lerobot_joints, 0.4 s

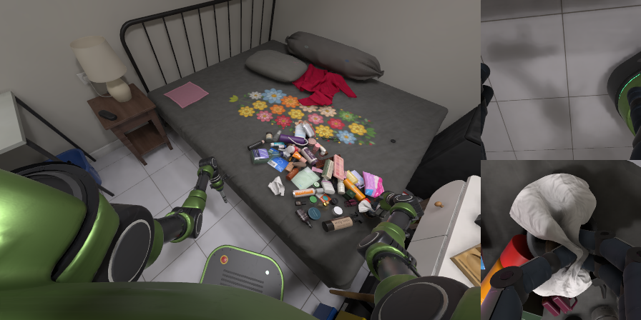R joints 42 32 45 30 -46 128, 564 -605 57, 0 -4 -100, -99 10 0, 0, tips 0 7 139, 12 19 145, -12 19 145. L joints 10 13 63 24 -106 36, 483 247 -7, 5 0 -100, -69 -73 -3, 126, tips 0 75 145, 12 -74 147, -12 -74 147. Torso joints 453. Base. Camera 103 18 947, 55 14 -82, 25 -97 0
{"right_j1.pos": 41.8, "right_j2.pos": 31.6, "right_j3.pos": 45.4, "right_j4.pos": 29.6, "right_j5.pos": -45.9, "right_j6.pos": 128.3, "right_grip.pos": 0, "right_thumb_x.pos": 0.0, "right_thumb_y.pos": 6.5, "right_thumb_z.pos": 139.5, "right_index_x.pos": 11.5, "right_index_y.pos": 19.1, "right_index_z.pos": 144.6, "right_middle_x.pos": -11.5, "right_middle_y.pos": 18.8, "right_middle_z.pos": 144.5, "left_j1.pos": 10.0, "left_j2.pos": 13.3, "left_j3.pos": 62.8, "left_j4.pos": 23.9, "left_j5.pos": -105.9, "left_j6.pos": 36.3, "left_grip.pos": 100, "left_thumb_x.pos": 0.0, "left_thumb_y.pos": 75.2, "left_thumb_z.pos": 145.4, "left_index_x.pos": 11.5, "left_index_y.pos": -74.1, "left_index_z.pos": 146.5, "left_middle_x.pos": -11.5, "left_middle_y.pos": -74.1, "left_middle_z.pos": 146.5, "t1.pos": 452.6, "forward.pos": 0.0, "left.pos": 0.0, "turn_left.pos": 0.0}

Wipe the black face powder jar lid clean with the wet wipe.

{"right_j1.pos": 42.7, "right_j2.pos": 36.9, "right_j3.pos": 35.4, "right_j4.pos": 32.5, "right_j5.pos": -42.5, "right_j6.pos": 123.7, "right_grip.pos": 0, "right_thumb_x.pos": 0.0, "right_thumb_y.pos": 25.3, "right_thumb_z.pos": 125.7, "right_index_x.pos": 11.5, "right_index_y.pos": 0.2, "right_index_z.pos": 137.4, "right_middle_x.pos": -11.5, "right_middle_y.pos": -2.2, "right_middle_z.pos": 135.5, "left_j1.pos": 9.9, "left_j2.pos": 13.4, "left_j3.pos": 62.7, "left_j4.pos": 23.9, "left_j5.pos": -105.9, "left_j6.pos": 36.3, "left_grip.pos": 100, "left_thumb_x.pos": 0.0, "left_thumb_y.pos": 75.2, "left_thumb_z.pos": 145.4, "left_index_x.pos": 11.5, "left_index_y.pos": -74.1, "left_index_z.pos": 146.5, "left_middle_x.pos": -11.5, "left_middle_y.pos": -74.1, "left_middle_z.pos": 146.5, "t1.pos": 452.4, "forward.pos": -0.1, "left.pos": 0.1, "turn_left.pos": 0.0}
